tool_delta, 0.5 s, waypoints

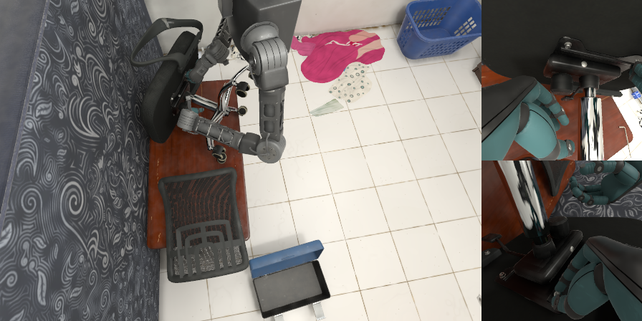R -244 1150 857, -66 62 43, -37 23 -90, 0, tips 14 36 124, 17 56 125, 7 44 64, -10 41 57. L -190 1173 676, 53 62 58, 82 -55 -17, 22, tips 15 -29 124, 21 -66 126, 4 -66 125, -12 -66 122. Base. Camera 1839, 1 94 34, 100 -1 0

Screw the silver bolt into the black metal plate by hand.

R501498502441501559500t502509497i501491497m500501499r499501499 L500500499500500500500t500500500i500500500m500500499r500501500 B500500500
